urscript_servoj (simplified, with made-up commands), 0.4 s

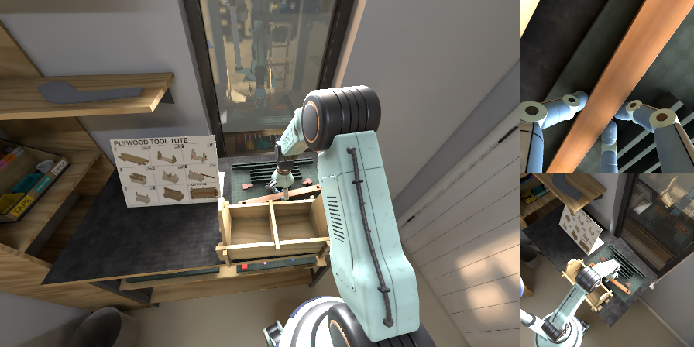R joints 11 38 100 2 37 -6, 493 -98 27, -1 0 -100, 99 -11 -2, 27, tips 0 -32 147, 9 11 145, -15 11 144. Torso joints 302. Base. Camera 45 180 696, 65 -25 -72, -37 -93 0
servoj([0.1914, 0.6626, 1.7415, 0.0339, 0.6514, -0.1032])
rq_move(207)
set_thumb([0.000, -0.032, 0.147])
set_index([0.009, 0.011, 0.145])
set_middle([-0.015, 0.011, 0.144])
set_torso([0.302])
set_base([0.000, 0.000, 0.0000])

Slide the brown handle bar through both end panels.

servoj([0.1850, 0.6129, 1.7409, 0.0300, 0.7010, -0.0931])
rq_move(244)
set_thumb([0.000, -0.005, 0.135])
set_index([-0.012, -0.007, 0.128])
set_middle([0.003, -0.002, 0.131])
set_base([0.000, 0.000, -0.0002])
